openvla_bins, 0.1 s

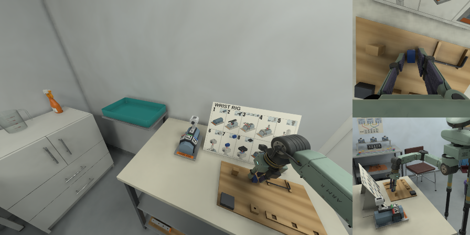R 367 270 543, 3 73 69, 99 7 -12, 31. Base. Camera 1360, 0 -85 -53

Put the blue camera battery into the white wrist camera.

128 128 128 128 128 128 0 128 128 128
